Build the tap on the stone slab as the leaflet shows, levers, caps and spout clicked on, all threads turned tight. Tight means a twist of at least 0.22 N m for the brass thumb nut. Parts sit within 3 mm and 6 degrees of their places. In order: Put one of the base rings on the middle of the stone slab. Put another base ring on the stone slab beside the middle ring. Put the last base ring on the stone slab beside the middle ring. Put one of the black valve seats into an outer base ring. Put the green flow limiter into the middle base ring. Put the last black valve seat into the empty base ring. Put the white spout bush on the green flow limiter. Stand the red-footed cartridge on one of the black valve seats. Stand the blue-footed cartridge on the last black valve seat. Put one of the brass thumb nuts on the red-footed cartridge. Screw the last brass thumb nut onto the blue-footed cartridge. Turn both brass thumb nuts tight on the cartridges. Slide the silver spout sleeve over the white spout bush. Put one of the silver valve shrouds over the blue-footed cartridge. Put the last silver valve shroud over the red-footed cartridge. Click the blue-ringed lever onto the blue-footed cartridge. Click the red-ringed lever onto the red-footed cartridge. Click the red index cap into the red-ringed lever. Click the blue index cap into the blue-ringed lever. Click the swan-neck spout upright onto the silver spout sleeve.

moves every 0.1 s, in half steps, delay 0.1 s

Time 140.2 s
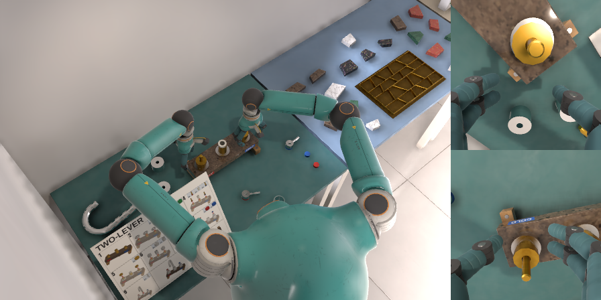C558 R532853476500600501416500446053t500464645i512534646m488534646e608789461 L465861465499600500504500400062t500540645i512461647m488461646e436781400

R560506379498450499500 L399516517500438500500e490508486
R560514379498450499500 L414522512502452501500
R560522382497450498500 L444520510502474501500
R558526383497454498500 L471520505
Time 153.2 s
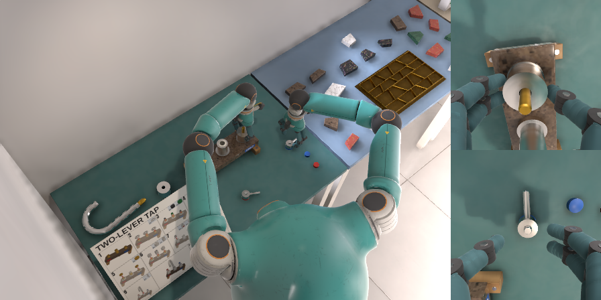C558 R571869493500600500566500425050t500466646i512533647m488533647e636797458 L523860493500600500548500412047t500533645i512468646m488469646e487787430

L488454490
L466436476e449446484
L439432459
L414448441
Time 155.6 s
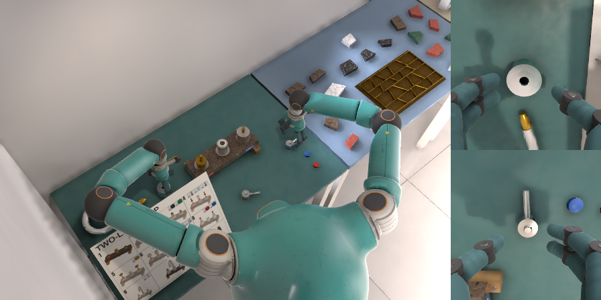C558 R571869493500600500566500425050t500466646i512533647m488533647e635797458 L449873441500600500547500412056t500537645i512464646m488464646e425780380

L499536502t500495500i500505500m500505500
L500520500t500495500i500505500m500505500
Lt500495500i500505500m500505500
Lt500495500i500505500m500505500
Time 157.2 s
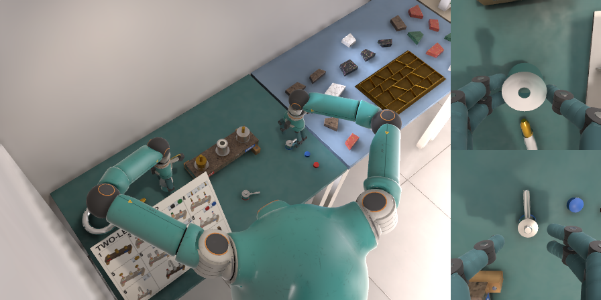C558 R571869493500600500566500425050t500466646i512533647m488533647e635797458 L455865445500600500547500412041t500529645i512470647m488471646e426778383

L562414537
L565416539
L565424536
L560440533
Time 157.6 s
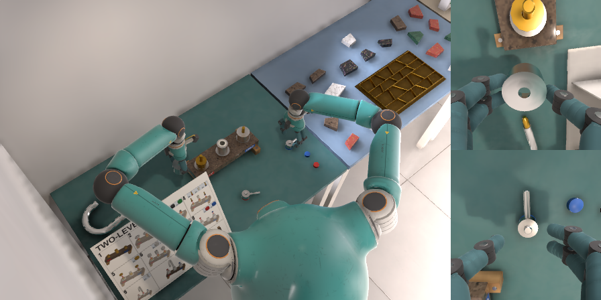C558 R571869493500600500566500425050t500466646i512533647m488533647e635797458 L469847453500600500547500412041t500529645i512470647m488471646e432771391

L547458527
L530480519e522488526
L519496512e514492516
L508504505
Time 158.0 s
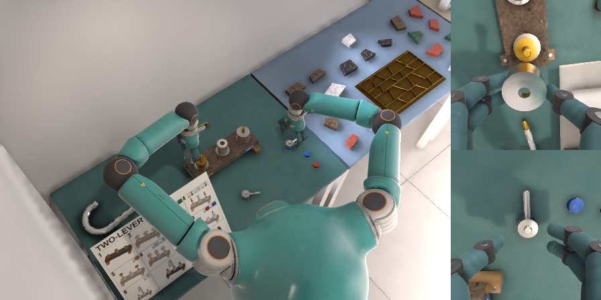C558 R571869493500600500566500425050t500466646i512533647m488533647e636797458 L477842458500600500547500412041t500529645i512470647m488471646e437769397

L503500502
L500500500
hold
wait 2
L510500506
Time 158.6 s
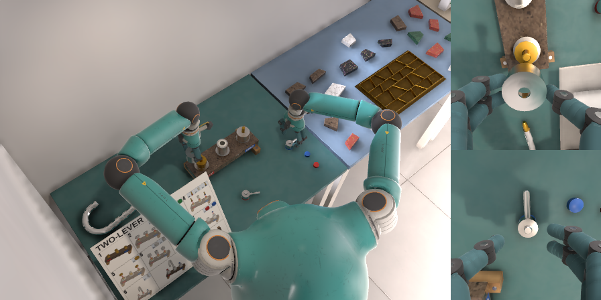C558 R571869493500600500566500425050t500466646i512533647m488533647e636797458 L477842458500600500547500412041t500529645i512470647m488471646e437769397

L521502511
L527504513
L526506512
L518506509
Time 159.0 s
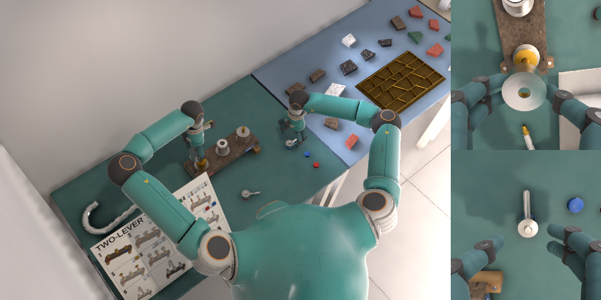C558 R571869493500600500566500425050t500466646i512533647m488533647e636797458 L482843460500600500547500412041t500529645i512470647m488471646e441769401

L510506506
L505508503
L503514499
L501524498
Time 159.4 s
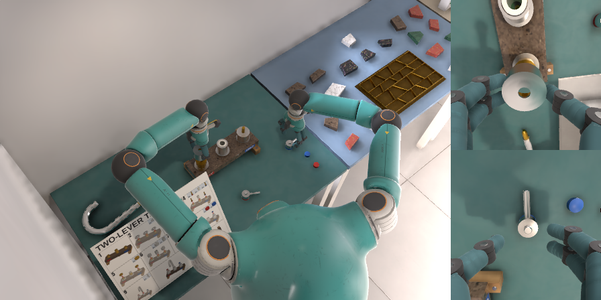C558 R571869493500600500566500425050t500466646i512533647m488533647e636797458 L484844461500600500547500412041t500529645i512470647m488471646e441771403

L498532499
L498538499
L500540500
L500542500
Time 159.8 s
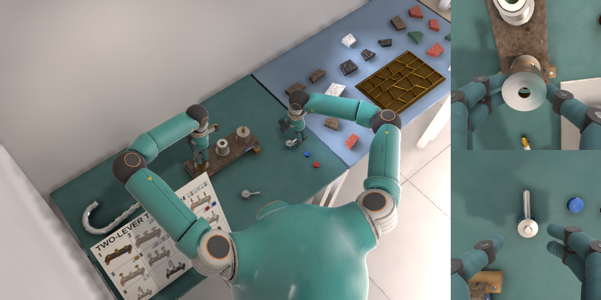C558 R571869493500600500566500425050t500466646i512533647m488533647e636797458 L484852461500600500547500412041t500529645i512470647m488471646e441775404

L500538500
L500530500e503510507
L500522500e504504505
hold
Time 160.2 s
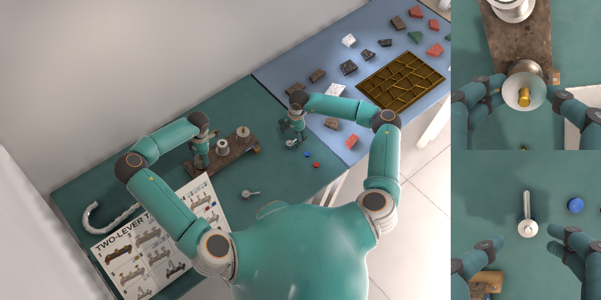C558 R571869493500600500566500425050t500466646i512533647m488533647e636797458 L484860461500600500547500412041t500529645i512470647m488471646e442777405

L500502500
hold
hold
R500526500t500504500i500496500m500496500 Lt500488497i500510498m500510498
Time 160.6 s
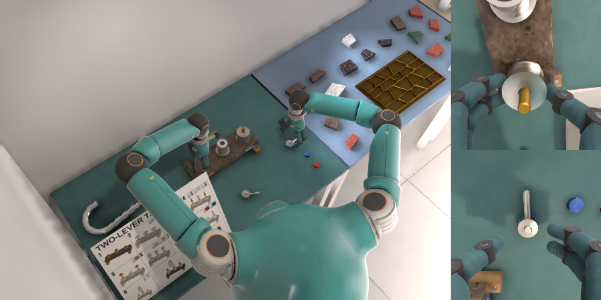C558 R571869493500600500566500425050t500466646i512533647m488533647e636797458 L484860461500600500547500412041t500529645i512470647m488471646e442777405

R500550500t500512500i500488500m500488500 L500500500500498500500t500496499i500503499m500503499
R501550498501498498500t500512500i500488500m500488500 Lt500501500i500499500m500499500
R498536499t500512500i500487500m500488500 Lt500502500i500498500m500498500
R498520499t500504499i500497499m500497499 L500496500t500503500i500497500m500497500
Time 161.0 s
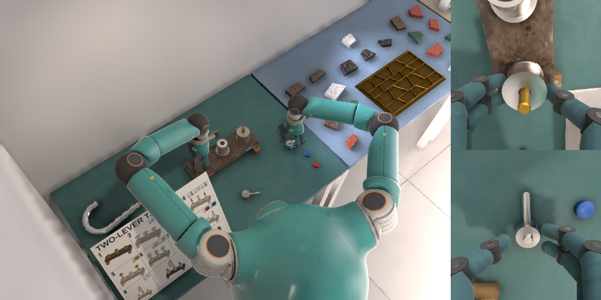C558 R571878493500600500567500425029t500477646i512522647m488522647e634802458 L484860461500600500548500412044t500531645i512469647m488470646e442777405

Rt500516494i500488496m500488496 L500490500t500504500i500496500m500496500
Rt500529485i500477490m500478491 L503474499500492500500t500507500i500494500m500493500
Rt500533482i500473488m500474489 L505458496500480500500
Rt500525487i500478491m500480492 L511446493500456500500
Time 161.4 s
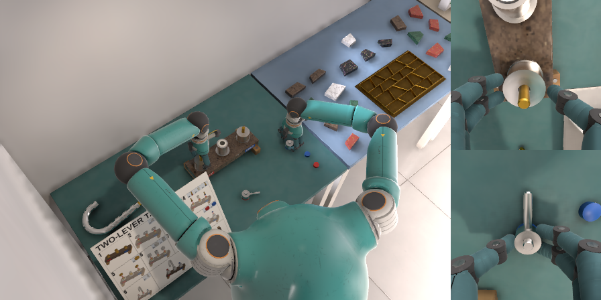C558 R571880493500600500567500425019t500482644i512519646m488518646e634802458 L484856461500600500552500415055t500536645i512464647m488465646e442775404

Rt500524488m500481492 L519444488498434499500
L530454483498426499500
R500496500500502500500 L536466480500424500500e513464499
R493478500500506500500 L540482478500424500500
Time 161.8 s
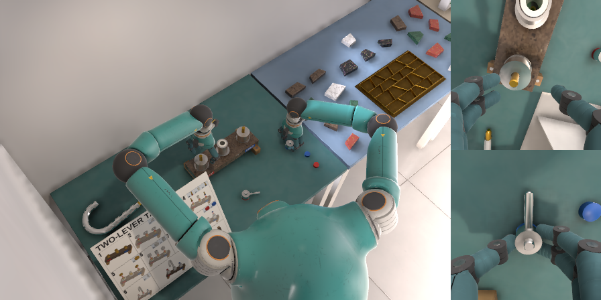C558 R571880493500600500566500425019t500482644i512519646m488518646e634802458 L489846458500600500586500449059t500539645i512462647m488462646e443768403

R483456501502514501500 L542494475500424500500
R462436500502538501500 L542506475498424499500
R445424501500560500500t500525487i500476490m500479491 L540512478498424499500
R435426502500572500500t500529484i500473488m500477489 L537516479500424500500e522488514
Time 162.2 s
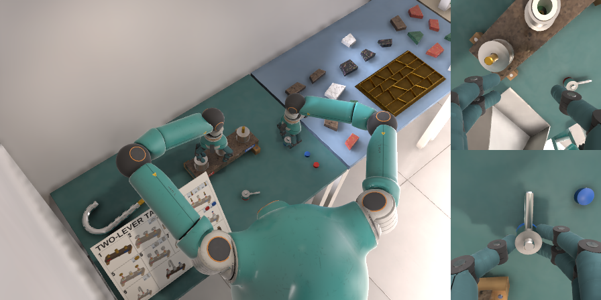C558 R565869493500600501549501413019t500482644i512519646m488518646e629797460 L499845453500600500600500504059t500539645i512462647m488462646e447765405

R432434502500576500500t500532481i500471486m500474488 L537518479500424500500e522486514
R432438502500576500500t500533480i500469485m500472487e435468509 L537520479500424500500
R431446501500576500500e433470505 L536526478498424499500
R428446502502576501500 L534524479500424500500
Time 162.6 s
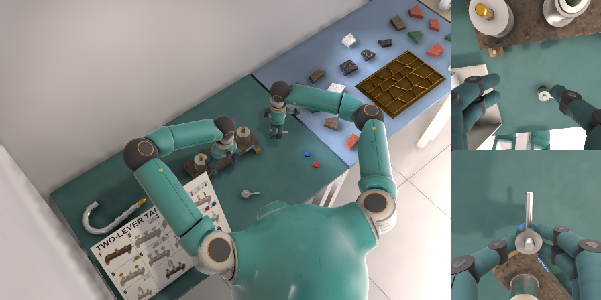C558 R550855493500600500494500400018t500483644i512519646m488518645e615790461 L507849448500600500581500558059t500539645i512462647m488462646e452762409

R426454501500576500500 L534528479500424500500
R418454503500578500500 L536530480500424500500
R413458502502574501500 L534532479500424500500
R415472500502558501500 L536536478500424500500
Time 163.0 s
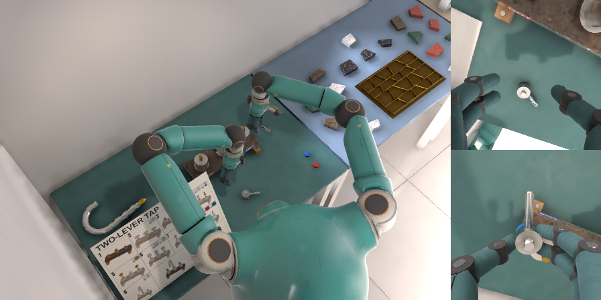C558 R533844493501600500440500420018t500483644i512519646m488518645e597786460 L515856444500600500537500593059t500539645i512462647m488462646e458763414

R423490501502540501500 L536540478500426500500e537506524
R450508501500522500500 L537544479498438499500e539510525
R477516502 L535544482500454500500
R494514501 L526538486500474500500
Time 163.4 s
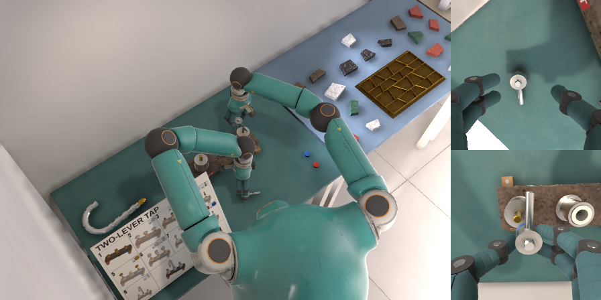C558 R519843493501600500422500438018t500483644i512519646m488518645e582786455 L523864439500600500488500599059t500539645i512462647m488462646e466765419

R499504502502500501500 L514526492
L505512496501498498500
L501504498
hold
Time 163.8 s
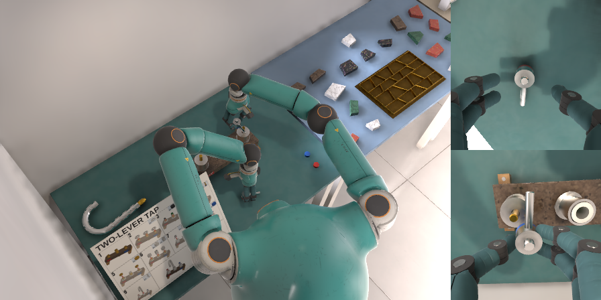C558 R518844494500600500422500438018t500483644i512519646m488518645e582787455 L526869438500600500480500598059t500539645i512462647m488462646e468768421

hold
R512500500497496501500
R523502498495494504500
R527504498495492504500
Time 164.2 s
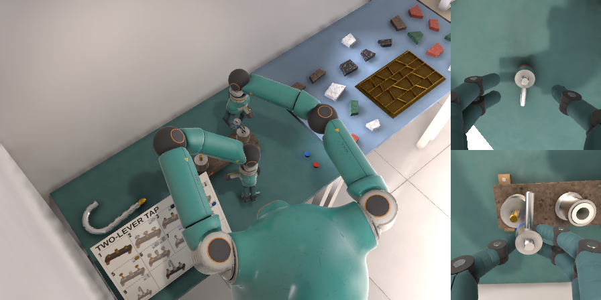C558 R520844494500600499423499437018t500483644i512519646m488518645e586787456 L526869438500600500480500598059t500539645i512462647m488462646e468768421

R527506498495492504500 L500500500
R517506499
R510506499496498502500
R503508499
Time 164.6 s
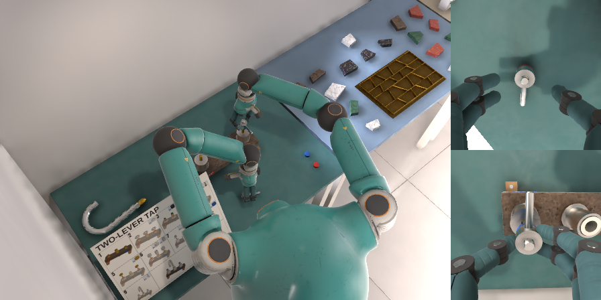C558 R524846493497600496425495433018t500483644i512519646m488518645e591788458 L526869438500600500480500598059t500539645i512462647m488462646e468768421

R502516501500498500500
R500528500
R500536500
R500530500
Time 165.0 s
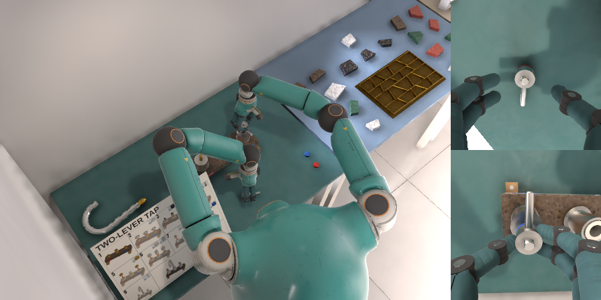C558 R525851493497600495426495433018t500483644i512519646m488518645e591791458 L526869438500600500480500598059t500539645i512462647m488462646e468768421

R500518500
R500520500
R500526500t500532482i500468484
R500528500
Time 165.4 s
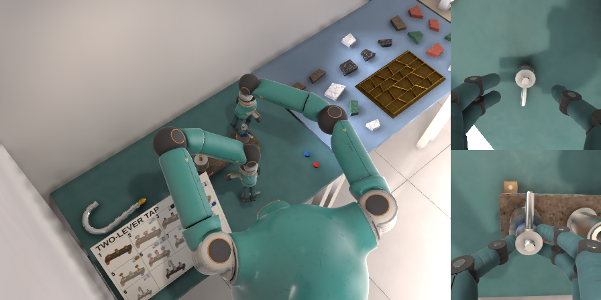C558 R525852493496600496426494433018t500483643i512520646m488517645e591792458 L526869437500600500480500598059t500539645i512462647m488462646e468768421

Rt500533480i500470486m500473487
R500514500
R501504498
R501502498
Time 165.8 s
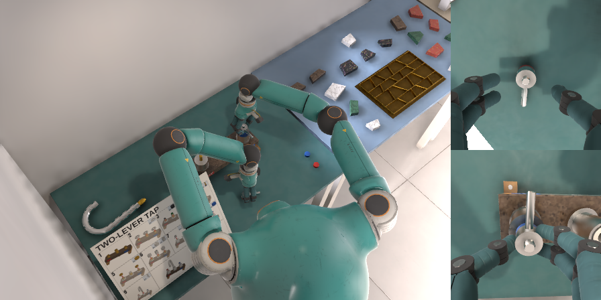C558 R525853493496600496426494433018t500483643i512520646m488517645e591792458 L526870437500600500480500598059t500539645i512462647m488462646e468768421

hold
hold
hold
R500500500500500500500
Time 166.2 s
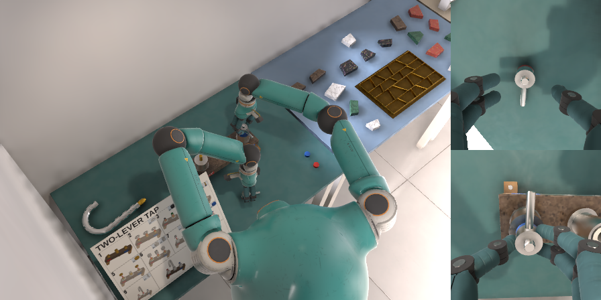C558 R525853493496600495426494433018t500483643i512520646m488517645e591792458 L526869438500600500480500598059t500539645i512462647m488462646e468768421

hold
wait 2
R500502500t500529484i500474489m500477490 L502526501t500498500i500502500m500502500
R501504498t500513495i500488497m500490497 L502550501t500489500i500511500m500511500
Rt500499500i500501500m500501500 L502550501t500488500i500512500m500512500
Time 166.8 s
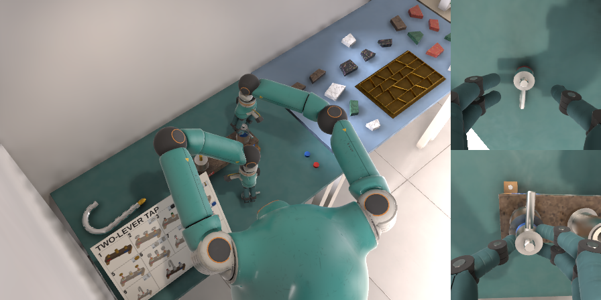C558 R525853493496600496426494433019t500483643i512520646m488517645e592792458 L526875438500600500480500598053t500536645i512465647m488465646e469771422

Rt500498500i500502500m500502500 L502536501t500488500i500512500m500512500
R500502500t500498500i500503500m500502500 L500518500t500488500i500512500m500512500
R503494499t500497500i500503500m500503500 Lt500488500i500512500m500512500
R510474499501500498500t500494501i500505500m500507500 L500500500t500496499i500503499m500503499
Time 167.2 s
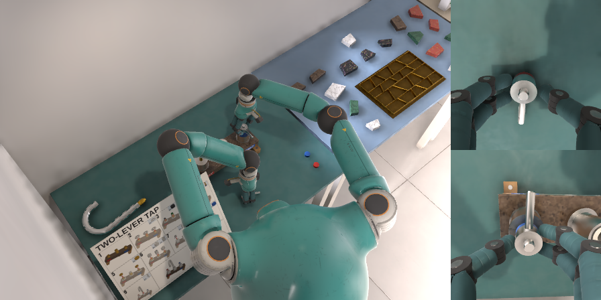C558 R525852493497600495426494433026t500479644i512524647m488521646e592792458 L526879438500600500480500598024t500521646i512479647m488480647e470775423

R526456500t500493501i500504500m500508500 Lt500485493i500512495m500511496
R561454501501500498500m500506500 Lt500471484i500523489m500521490
R597462500504500498500t500497501m500503501 Lt500464477i500530485m500529486
R617486498505500496500t500498501m500500501 Lt500466479
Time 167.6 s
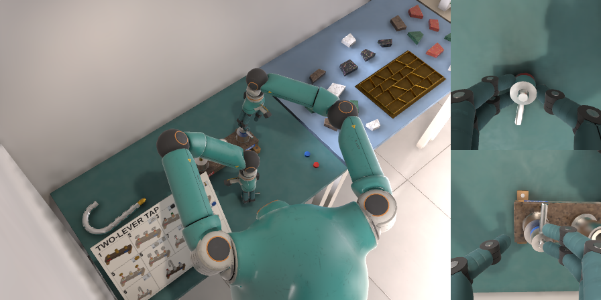C558 R538843493498600498426497433038t500473645i512527647m488529646e606786461 L526880438500600500480500598019t500517644i512481646m488481645e470775423

R614512499503500495500 L500496500499502502500t500466479i500531486m500529486
R585530500 L490480505499506502500
R552534500m500499500 L475458513500514500500t500467480
R524522499 L455436523500538500500
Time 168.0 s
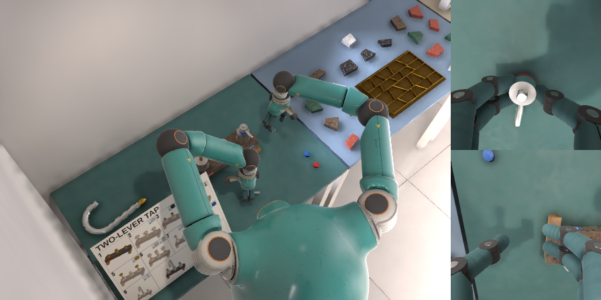C558 R557848493500600500426500433039t500472646i512527647m488528647e624787460 L524875439499600500485500599019t500517643i512481646m488481645e467772421

R506508499 L436422533500562500500
L428420539500574500500
L425424540500578500500
L422428541500580500500e449478454
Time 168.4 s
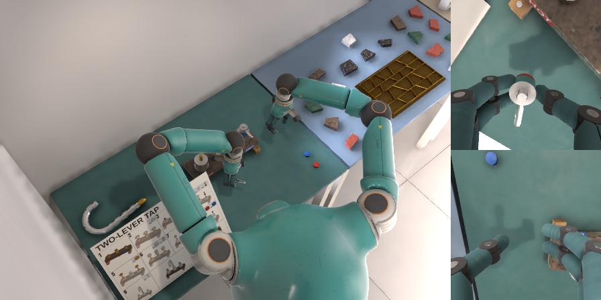C558 R558849493500600500426500433039t500472646i512527647m488528647e625788460 L508858447500600501536500593019t500517643i512481646m488481645e454764411

L420432544500578500500e457482456
L424440542500564500500
L433454535499546502500
L451480526499526502500
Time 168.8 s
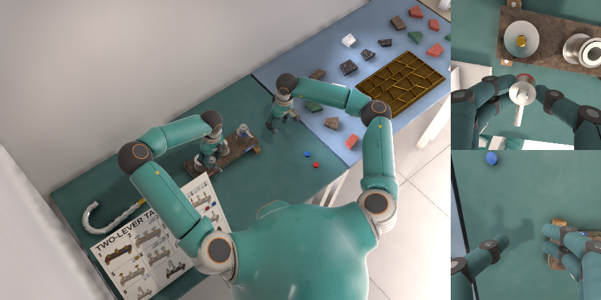C558 R558849493500600500426500433039t500472646i512527647m488528647e625788460 L492845456500600500575500566019t500517643i512481646m488481645e446762403

L470496517
L486502508
hold
hold
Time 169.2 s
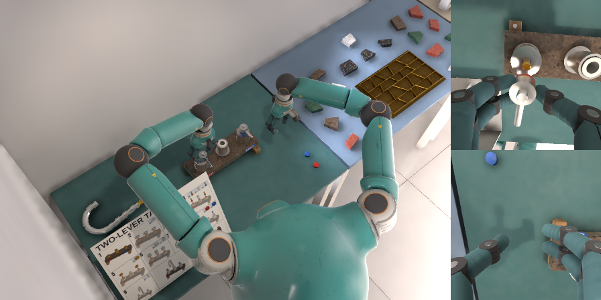C558 R558849493500600500426500433039t500472646i512527647m488528647e625788460 L487844458500600500577500563019t500517643i512481646m488481645e444763402

hold
L493504515500490504500
L487508527497480508500
L488508523496484507500
L493508512498492503500
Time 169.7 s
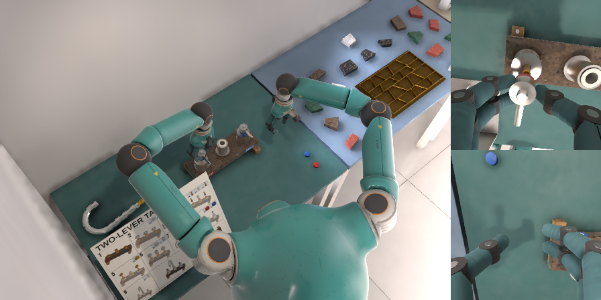C558 R558849493500600500426500433039t500472646i512527647m488528647e625788460 L486845461496600498571504570019t500517643i512481646m488481645e447764405

L498510503501496503500
L500514500
L500526500
L500536500t500467481i500531484m500530486
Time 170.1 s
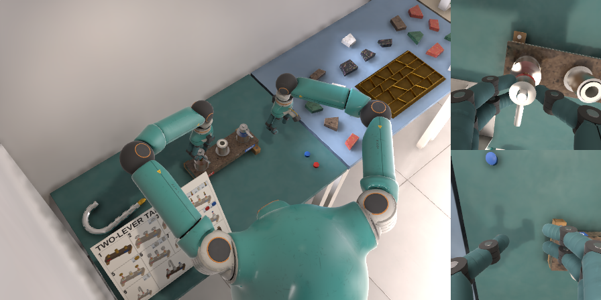C558 R558849493500600500426500433039t500472646i512527647m488528647e625788460 L485848462495600498569505572019t500517643i512481646m488481645e448766407

L500530500
L500518500
L500520500
L500526500
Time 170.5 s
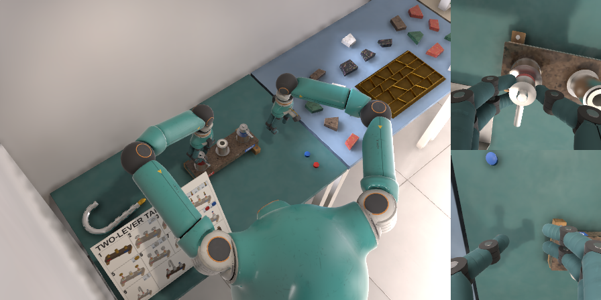C558 R558849493500600500426500433039t500472646i512527647m488528647e625788460 L485852462495600499569505572018t500517643i512481645m488482645e448767407

L500528500t500466479i500530486m500529486
hold
L499514497
L499504497
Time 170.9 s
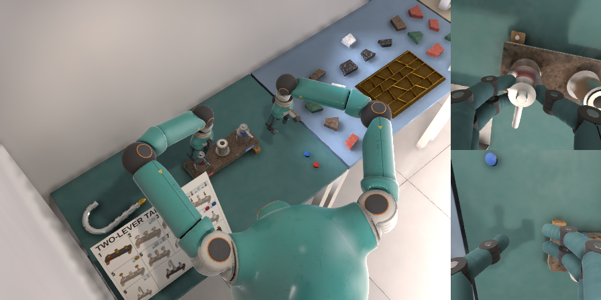C558 R558849493500600499426500433039t500472646i512527647m488528647e625788460 L485853463494600499569505572018t500516643i512480645m488481645e448768408

L499504497
hold
hold
hold
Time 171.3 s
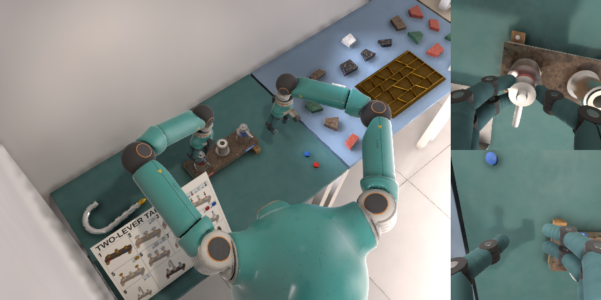C558 R558849493500600500426500433039t500472646i512527647m488528647e625788460 L485853463494600498569505572018t500516643i512481645m488481645e448767408

L500500500500500500500
hold
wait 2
R518494505 L500502500t500471483i500526489m500525489
R540486511 L499506497498500499500t500487495i500511497m500511497
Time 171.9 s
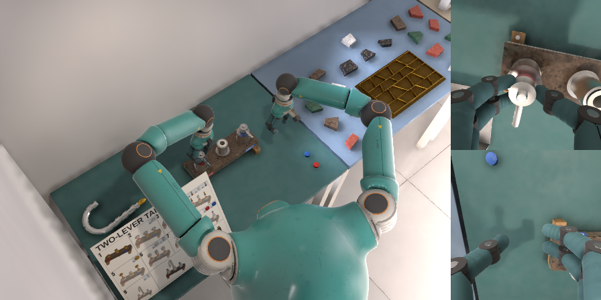C558 R559848494500600500426500433039t500472646i512527647m488528647e626787460 L485853463494600498569505572018t500516643i512481645m488481645e448767408

R564484519502500501500 Lt500501500i500500501m500499500
R576488522 Lt500501500i500498500m500498500
R562504518 L500502500t500502500i500497500m500497500
R540518511 L501494498t500503500i500497500m500497500
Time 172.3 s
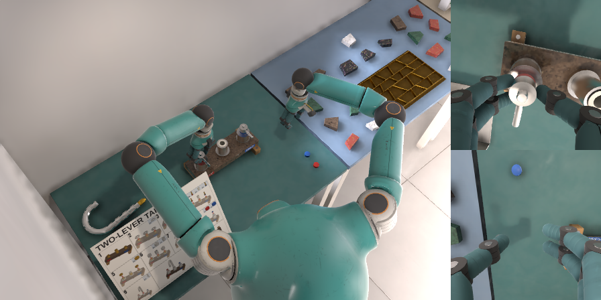C558 R573846498500600501426500433039t500472646i512527647m488528647e637786457 L485853462494600498569506572024t500520643i512478646m488479646e448768408

R518516505 L508478498t500506501i500495500m500495500
L523464498t500507501m500495500
L556462498501500498500t500506502m500496501
R500502500 L588470496i500499500
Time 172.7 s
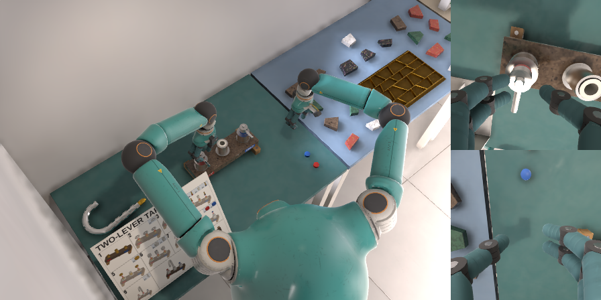C558 R576848498500600501426500433039t500472646i512527647m488528647e638787457 L491847462495600498569505572036t500526645i512473646m488474646e450764408

L609486496
L617506494499500497500i500500501e569496544
L620520493
L620526493502500497500
